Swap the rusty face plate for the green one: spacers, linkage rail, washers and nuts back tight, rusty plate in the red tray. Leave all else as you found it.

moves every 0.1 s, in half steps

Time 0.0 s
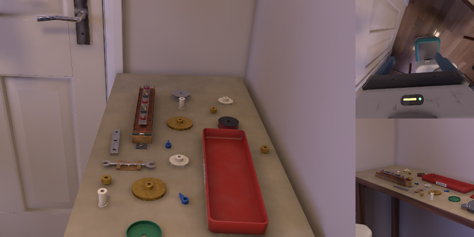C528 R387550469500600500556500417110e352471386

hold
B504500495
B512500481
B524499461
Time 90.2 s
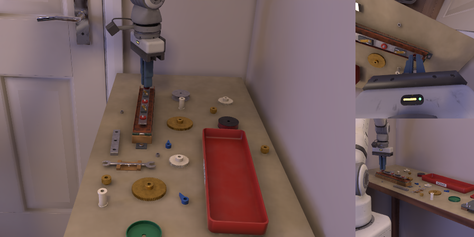C528 R482598482500600500454500589007e423489431

R498500499500516500506
R498500499500538500500
R500500500499564502500
R502500501500592500500
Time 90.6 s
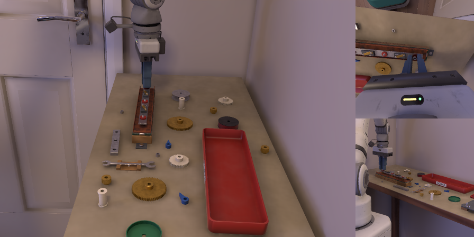C528 R482598482500600500478500598013e423489431

R500500500500612500500
R498498499500622500500
R500500500502624501500
R502500501500624500500
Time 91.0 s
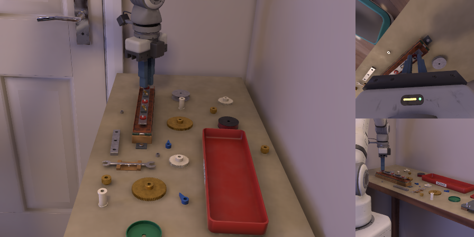C528 R482598482500600500567500574013e423489431

R500500500500624500500
R500500500500624500500
R498500499502624501500
R500500500500624500500
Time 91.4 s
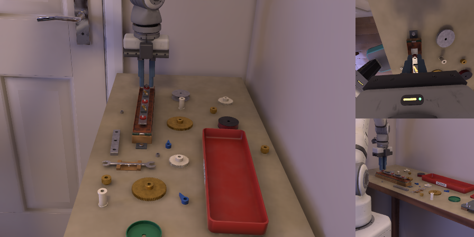C528 R482598482500600500600500494013e423489431

R500498500499624502500
R500498500499624502500
R500500500500624500500
R500500500500622500500
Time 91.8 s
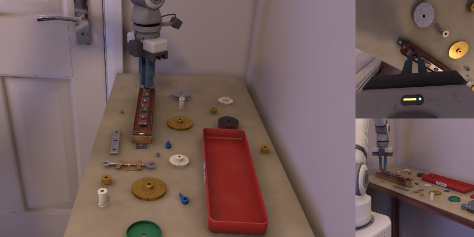C528 R482598482500600500558500418013e424489431

R500500500502622501500
R500500500502624501500
R498500499500624500500
R498498499500624500500
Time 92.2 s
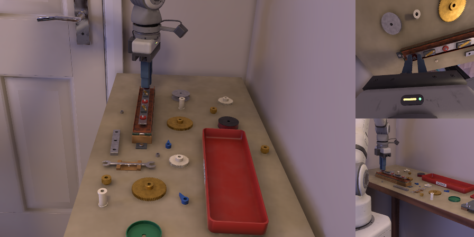C528 R482598482500600500484500401013e424489431

R500498500500624500500
R500500500500624500500
R500500500500624500500
R500500500500624500500
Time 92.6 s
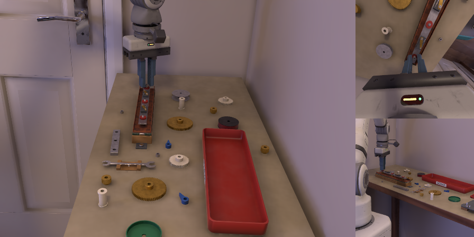C528 R482598482500600500408500461013e423489431

R500500500500616500500
R500500500500574500500
R500500500500528500500
hold
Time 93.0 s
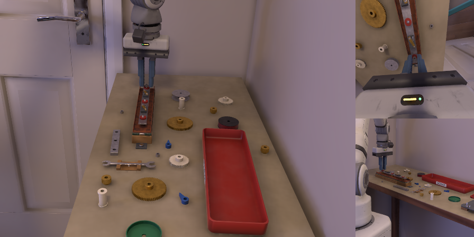C528 R482598482500600500400500504013e424489431

hold
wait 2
R500498500500494500487
R500498500500486500500
R500500500502464501500
